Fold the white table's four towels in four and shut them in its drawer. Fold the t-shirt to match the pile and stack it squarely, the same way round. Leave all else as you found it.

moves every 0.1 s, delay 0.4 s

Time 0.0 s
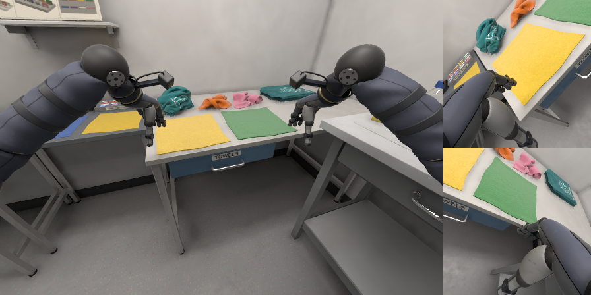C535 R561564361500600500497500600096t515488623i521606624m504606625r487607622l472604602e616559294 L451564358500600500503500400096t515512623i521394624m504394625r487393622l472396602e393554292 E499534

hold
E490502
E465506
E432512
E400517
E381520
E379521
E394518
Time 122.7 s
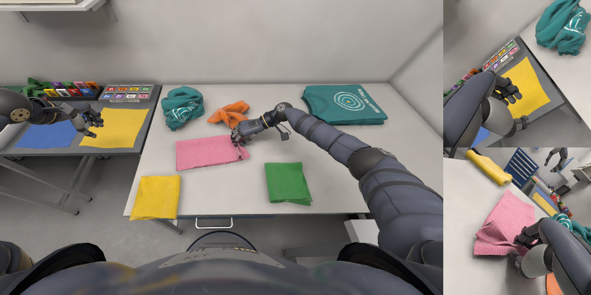C557 R522650353470595495406470484002t517546619i522564625m504562624r488561621l472563609e597594297 L394609337500600500502500400031t515476624i521430625m504430625r488429621l472427609e365553238 E500556

R500502500499500506500t503526484i499473489m501488495r500497500l500498500
R500501500500500505500t502526484m500487495l500498500
R501501500500500503500t502527484i492476490m500486494r500498500l500498500
Ri501474489
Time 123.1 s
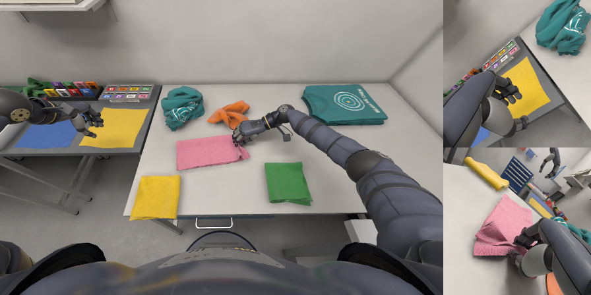C557 R522650353463593493409462484000t518547619i522564626m504561625r488557621l472559609e596596296 L394609337500600500502500400031t515476624i521430625m504430625r488429621l472427609e364553238 E500556

Ri503473489m502485493r500498500
Rt508527484l500499500
R499500500
R497495500i502472488m502484493r500498500l500499500
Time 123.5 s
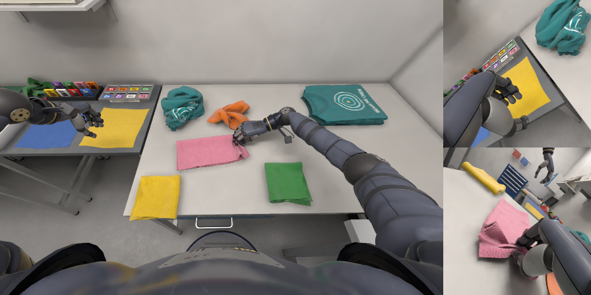C557 R522650353457590493411456484000t512548619i517562626m502562626r488555621l472557609e595598295 L394609337500600500502500400031t515476624i521430625m504430625r488429621l472427609e364553238 E500556

R495488499500500499500e505492503
R492481498500500497500t507527483
R489476498500500497500t507528483l500499500
R487476498501500497500
R486476498501500497500
R484476497500500497500
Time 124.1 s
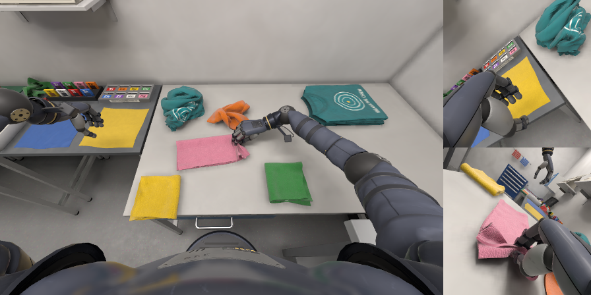C557 R521648352458590493411457484000t513548619i519562626m502561627r488553622l472555609e596596295 L394609337500600500502500400031t515476624i521430625m504430625r488429621l472427609e364553238 E500556

R483477497500500497500i501471488
R482479497501500497500
R481481497501500498500m502484492e496488510
R479483496500500497500t507529482i500471487r500499500l501499500
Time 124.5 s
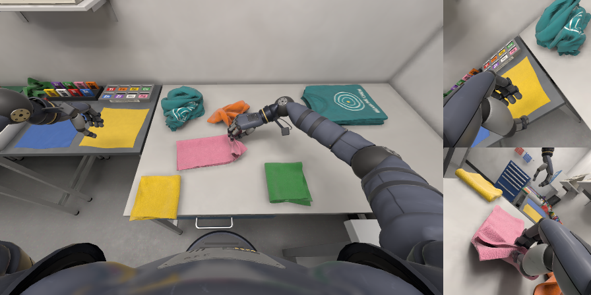C557 R516638351462592493409462484000t513549620i519562626m502561627r488553622l472554609e598592297 L394609337500600500502500400031t515476624i521430625m504430625r488429621l472427609e364553238 E500556

R479485496500500497500m502484493
R487491498r500499500
R496497499
Rt506530481m503484492r500499500
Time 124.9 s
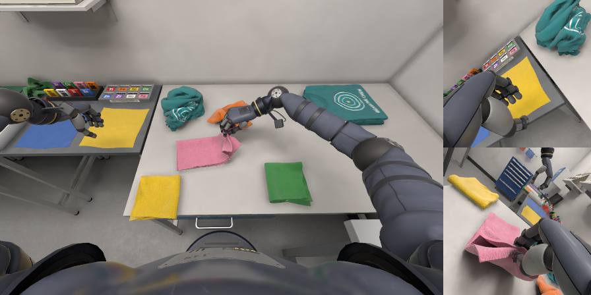C557 R508628350466594494407466484000t514548620i520562627m502561626r488553622l472554609e597587301 L394609337500600500502500400031t515476624i521430625m504430625r488429621l472427609e364553238 E500556

R501500500i499471487
hold
hold
hold
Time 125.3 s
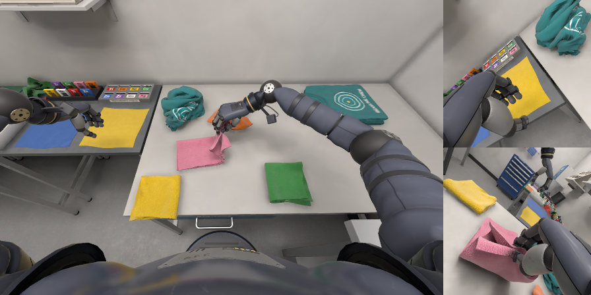C557 R502624349469595494406469484000t515548620i521562627m502560627r488552622l473553609e595584304 L394609337500600500502500400031t515476624i521430625m504430625r488429621l472427609e365553238 E500556

hold
hold
hold
hold
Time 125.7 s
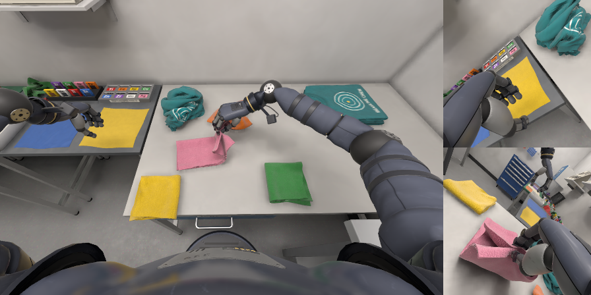C557 R502624349469595494407468484000t515548620i521562627m504560627r488551622l473553609e595584303 L394609337500600500502500400031t515476624i521430625m504430625r488429621l472427609e365553238 E500556

hold
hold
hold
hold
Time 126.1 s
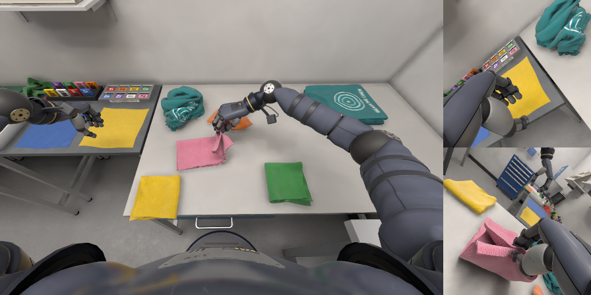C557 R502624349469595494407468484000t515548620i521562627m504560627r488551622l473553609e595585303 L394609337500600500502500400031t515476624i521430625m504430625r488429621l472427609e364553238 E500556

hold
hold
hold
hold
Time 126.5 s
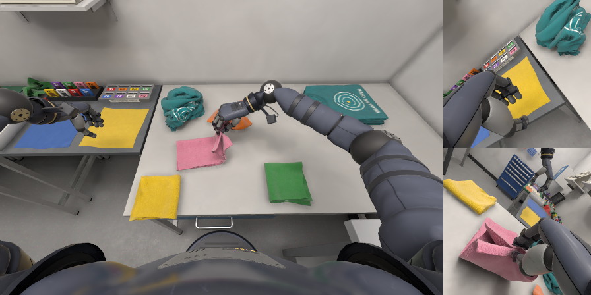C557 R502624349469595494407468484000t515548620i521562627m504560627r488551622l473553609e595585303 L394609337500600500502500400031t515476624i521430625m504430625r488429621l472427609e364553238 E500556

hold
R489495498501500498500
R478490496501500496500
R473491495501499496500
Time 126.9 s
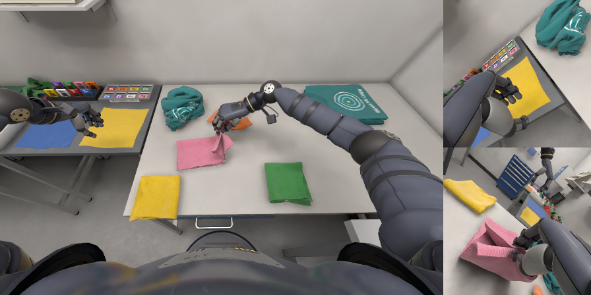C557 R502624349469595494407468484000t515548620i521562627m504560627r488551622l473553609e595585303 L394609337500600500502500400031t515476624i521430625m504430625r488429621l472427609e365553238 E500556

R473495496500500496500
R473500496500500496500
R473503495501500497500e480494510
R473506495501500497500
